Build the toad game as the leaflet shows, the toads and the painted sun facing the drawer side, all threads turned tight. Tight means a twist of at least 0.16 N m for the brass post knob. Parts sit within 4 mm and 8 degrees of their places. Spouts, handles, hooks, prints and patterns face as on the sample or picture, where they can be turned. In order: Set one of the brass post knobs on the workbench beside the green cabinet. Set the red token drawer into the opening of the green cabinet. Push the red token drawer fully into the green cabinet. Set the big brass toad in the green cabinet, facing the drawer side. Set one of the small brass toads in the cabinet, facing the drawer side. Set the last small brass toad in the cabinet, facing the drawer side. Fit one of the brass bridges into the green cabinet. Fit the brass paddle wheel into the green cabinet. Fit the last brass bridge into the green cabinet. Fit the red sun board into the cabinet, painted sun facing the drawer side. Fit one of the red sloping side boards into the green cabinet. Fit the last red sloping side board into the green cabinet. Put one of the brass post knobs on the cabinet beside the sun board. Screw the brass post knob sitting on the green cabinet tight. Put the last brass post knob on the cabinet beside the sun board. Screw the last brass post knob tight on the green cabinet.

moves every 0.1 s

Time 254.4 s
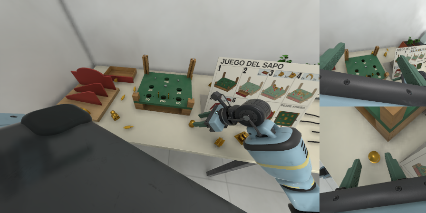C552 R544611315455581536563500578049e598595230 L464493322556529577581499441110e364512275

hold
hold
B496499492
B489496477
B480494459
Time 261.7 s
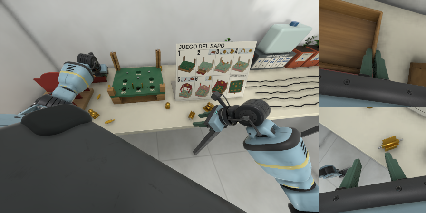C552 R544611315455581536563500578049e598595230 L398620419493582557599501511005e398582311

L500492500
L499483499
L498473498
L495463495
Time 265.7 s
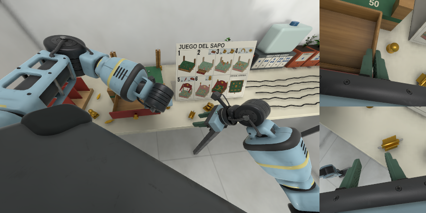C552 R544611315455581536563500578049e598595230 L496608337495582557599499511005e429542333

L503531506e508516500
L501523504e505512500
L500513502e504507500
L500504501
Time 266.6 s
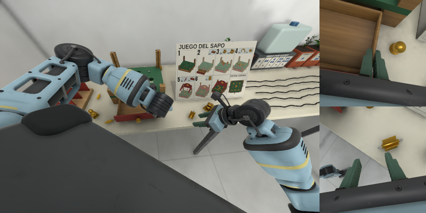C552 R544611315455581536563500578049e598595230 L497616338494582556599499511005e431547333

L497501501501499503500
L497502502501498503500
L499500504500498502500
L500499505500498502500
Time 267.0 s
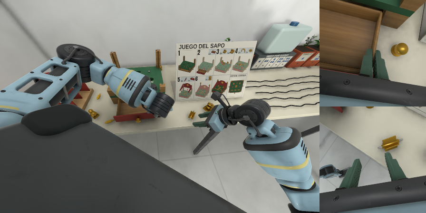C552 R544611315455581536563500578049e598595230 L496617339491582557599501513005e432548333

L500499505500497501500
L501499505500497501500
L502499505
L504499503
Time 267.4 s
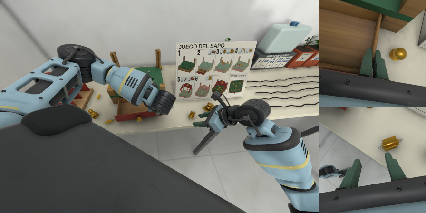C552 R544611315455581536563500578049e598595230 L497617341489582556599501517005e433548333

L505499502
L504499502501501502500
L500499502500503502500
L498498503500504502500
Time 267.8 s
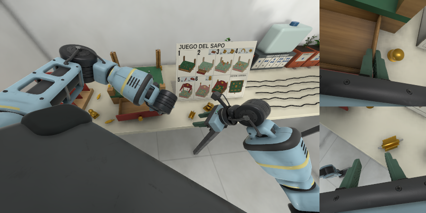C552 R544611315455581536563500578049e598595230 L498617342489582556599502517005e434548333

L497498504500505502500
L497498504501504502500
hold
hold
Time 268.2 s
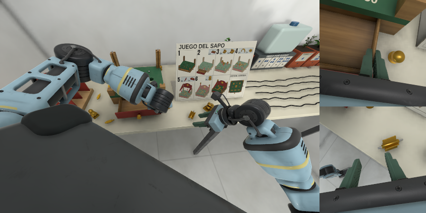C552 R544611315455581536563500578049e598595230 L497617344492582557599501511005e431547332

hold
L499499503
L498499508
L497499514
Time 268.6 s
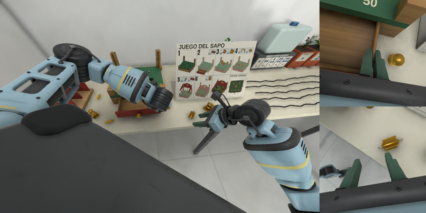C552 R544611315455581536563500578049e598595230 L496617346492582557599502511005e430547332

L496499518500501502500
L496499518e494494500
L497499516e495495500
L498499512e497497500
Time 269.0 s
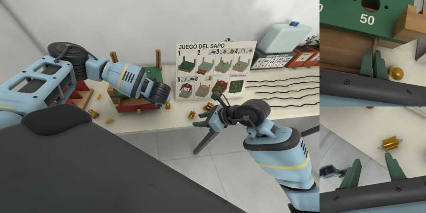C552 R544611315455581536563500578049e598595230 L495617354493582557599502511005e428546332

L498499509e498499500
L499499506e499499500
L499499504e500497501
Le500498500
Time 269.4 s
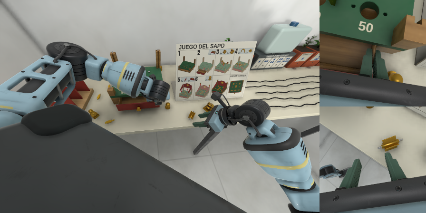C552 R544611315455582536563501578049e598595230 L495617356493582557599502510005e427546332

hold
hold
hold
L500500500500499500514
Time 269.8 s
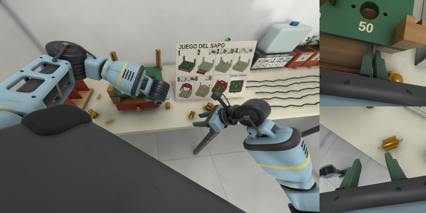C552 R544611315455581536563500578049e598595230 L495617356493582557599501510005e427545332

hold
L499500499500500501500
hold
L500500500
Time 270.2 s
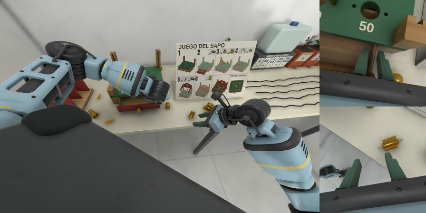C552 R544611315455581536563500578049e598595230 L495617356493582557599501511019e427546332

L500495500
L500488500
L499481499
L498477496500500500488
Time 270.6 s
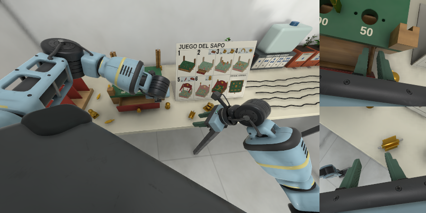C552 R544611315455581536563500578049e598595230 L494611356493582557599502511019e426543332

L493483489499500500500
L488492481498500500500e489492498
L484498475498500500500
L483502472498500500500
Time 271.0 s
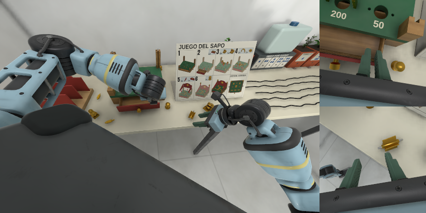C552 R544611315455581536563500578049e598595230 L490608349493583555599501510010e421541331

L482504471497500500500
L483505473
L487511481498500500500
L492518491
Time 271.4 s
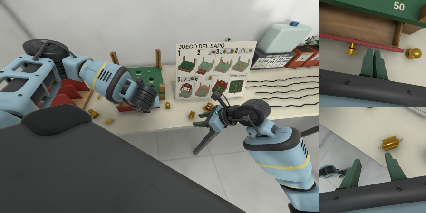C551 R544611315455581536563500578049e598595230 L483611337493585553599501510003e416543330

L496520501e500508499
L498518508e499503500
L499511513e497503499
L498505515e495501499
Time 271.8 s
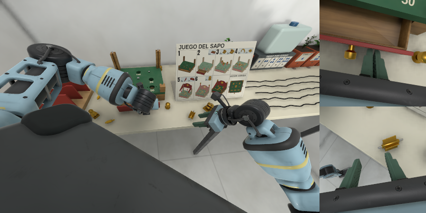C551 R544611315455581536563500578049e598595230 L482618341493585552599502510003e415546330

L497502518e494497499
L497500521
L498499523
L498499521
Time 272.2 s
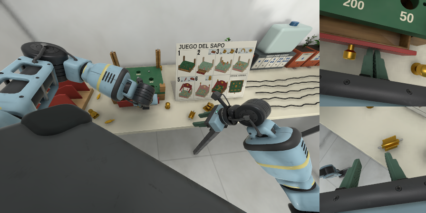C551 R544611315455581536563500578049e598595230 L481618348493585552599502510003e413545329

L498499517
L499499512
hold
hold
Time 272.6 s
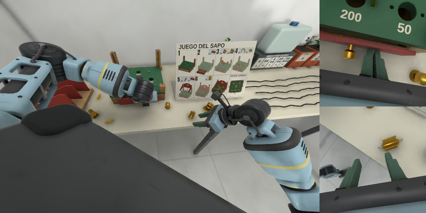C552 R544611315455581536563500578049e598595230 L480618352493585552599502510003e412545329

hold
hold
L500500501
L499500503
L499500505
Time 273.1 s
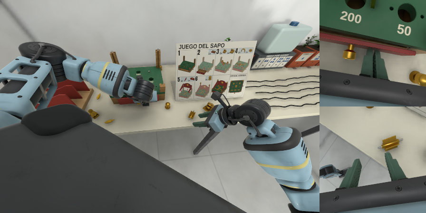C552 R544611315455581536563500578049e598595230 L480618353493585552599502510003e412545329

L499500506
L499500507
L499500507
L499500508
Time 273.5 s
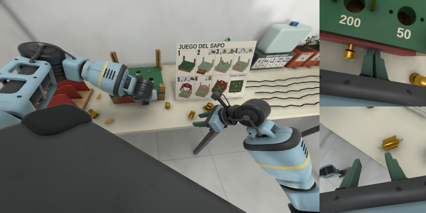C551 R544611315455581536563500578049e598595231 L480618354493585552599502510003e411545329

L499500510
L500501501500500500500
L499500501501499500500
hold
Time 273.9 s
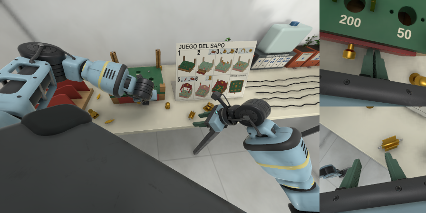C552 R544611315455581536563500578049e598595230 L480618354493586551599502510003e411545329

hold
hold
hold
R504496497500504500500 L501498499501500499500
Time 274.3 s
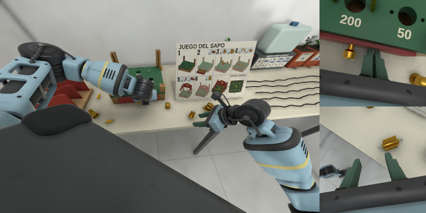C551 R544610315455581536563500577049e598595230 L480618354493585552599502511003e411545329

R509491493500509500500 L501495496
R517483488500516500500 L501490490501500500500
R523477482500522500500 L502484486
R529472478500527500500 L504477486500501500500
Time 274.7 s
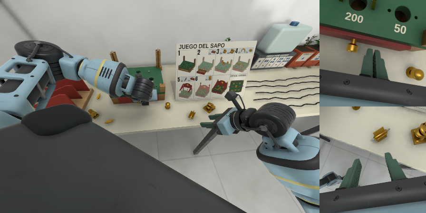C552 R552602308466581547582500558049e603595225 L481612349494585553599501510003e411544329

R531470476499529500500 L507474488500502500540
R532469476499529500500 L517477492500506500540e510487503
R532469476499530500500 L528483493500510501540e520488506
R530472477500528500500e516483496 L541491494501515501540e528493508
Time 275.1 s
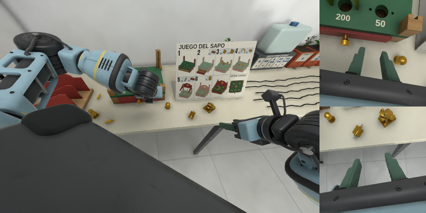C551 R564590299487582556598501522049e609592219 L488604346498585553600501502032e415539330

R527475479500524499500e521475496 L550497495501518500540e534498508
R520482485499517499500e518476497 L555500495501520499530e536499507
R511489491499510500500e511484499 L556501495501520499500e536500505
Re505492499 L556501495501520499500e536501503
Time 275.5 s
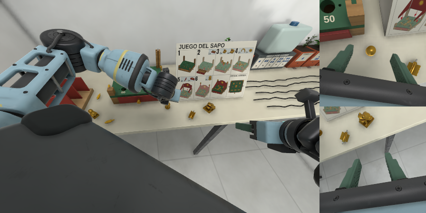C552 R573582292503582557600500494049e616583218 L513603343515584552595501470077e431538333

R501499499500501500500 L556500494502520499500e536501501
L555500494502521499500e533501500
L555501494501521499500e531503499
L555501494500520499500e533503497
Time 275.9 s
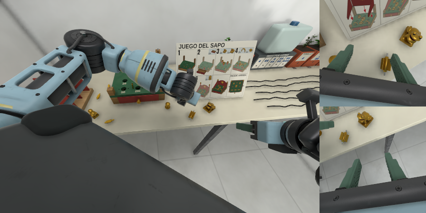C552 R573582292504582557600500494049e616582217 L538603341532583547582501443077e446538332

L554501493501520499500e533502495
L552502494501519499500e532504494
L548504495500517498500e530506493
L538506498500513498500
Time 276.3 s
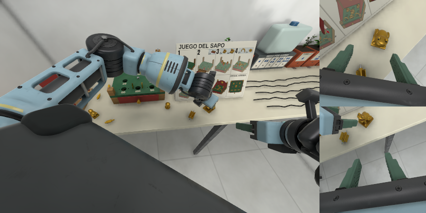C552 R573582292503582557600500494049e616582217 L559605338544582537564501423077e460540330

L527508501501509499500
L515509503
L507506503
hold
